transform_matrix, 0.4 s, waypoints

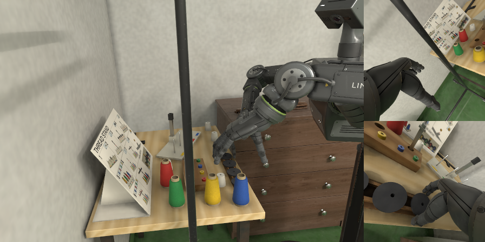R 451 -132 21, 0 0 -100, 100 -4 0, 66, tips 12 0 105, 20 78 106, 5 79 106, -8 34 55, -18 33 50. L 370 422 317, 0 0 -100, -100 0 0, 81, tips 13 10 103, 18 -89 104, 3 -89 105, -11 -90 102, -24 -88 86. Base. Camera 358 949 605, 24 -90 -35, -97 -24 -6
right matrix: 0.044 0.999 0.002 0.451 0.999 -0.044 0.000 -0.132 0.000 0.002 -1.000 0.021; gripper: 0.066; thumb: 0.012 0.000 0.105; index: 0.020 0.078 0.106; middle: 0.005 0.079 0.106; ring: -0.008 0.034 0.055; little: -0.018 0.033 0.050
left matrix: 0.000 -1.000 -0.002 0.370 -1.000 0.000 -0.002 0.422 0.002 0.002 -1.000 0.317; gripper: 0.081; thumb: 0.013 0.010 0.103; index: 0.018 -0.089 0.104; middle: 0.003 -0.089 0.105; ring: -0.011 -0.090 0.102; little: -0.024 -0.088 0.086
base: 0.000 0.000 0.000

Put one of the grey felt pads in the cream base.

right matrix: 0.046 0.999 0.003 0.451 0.999 -0.046 -0.002 -0.132 -0.001 0.003 -1.000 0.020; gripper: 0.058; thumb: 0.012 0.004 0.105; index: 0.020 0.074 0.106; middle: 0.005 0.074 0.106; ring: -0.008 0.034 0.054; little: -0.018 0.033 0.049
left matrix: 0.000 -1.000 -0.001 0.369 -1.000 0.000 -0.002 0.422 0.002 0.001 -1.000 0.318
